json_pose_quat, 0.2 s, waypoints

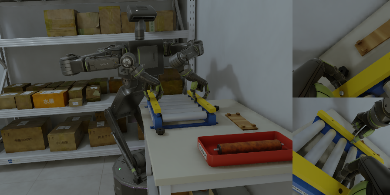R 411 -223 92, 1 2 -100, 54 84 3, 23, tips 15 28 124, 24 66 125, 7 66 125, -10 43 56, -22 42 51. L 539 -25 74, 1 2 -100, -53 -85 -2, 23, tips 15 -28 124, 23 -65 125, 6 -66 125, -10 -43 56, -22 -42 51. Base. Camera 1215 -862 380, -77 58 -27, 61 79 -5
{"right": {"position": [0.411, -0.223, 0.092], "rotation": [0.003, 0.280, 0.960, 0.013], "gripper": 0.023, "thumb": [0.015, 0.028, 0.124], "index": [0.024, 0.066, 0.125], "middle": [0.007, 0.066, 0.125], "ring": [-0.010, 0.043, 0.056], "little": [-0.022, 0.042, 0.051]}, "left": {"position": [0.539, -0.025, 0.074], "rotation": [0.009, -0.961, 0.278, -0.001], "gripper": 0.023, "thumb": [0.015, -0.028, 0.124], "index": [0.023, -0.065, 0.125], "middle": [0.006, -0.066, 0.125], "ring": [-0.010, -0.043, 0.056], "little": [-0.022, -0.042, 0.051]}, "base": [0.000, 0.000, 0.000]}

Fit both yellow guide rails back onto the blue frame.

{"right": {"position": [0.410, -0.223, 0.092], "rotation": [0.003, 0.279, 0.960, 0.013], "gripper": 0.008, "thumb": [0.017, 0.046, 0.119], "index": [0.023, 0.056, 0.122], "middle": [0.006, 0.057, 0.121], "ring": [-0.010, 0.044, 0.056], "little": [-0.021, 0.042, 0.051]}, "left": {"position": [0.539, -0.024, 0.063], "rotation": [0.010, -0.961, 0.278, -0.001], "gripper": 0.008, "thumb": [0.018, -0.047, 0.118], "index": [0.022, -0.052, 0.122], "middle": [0.006, -0.059, 0.123]}}
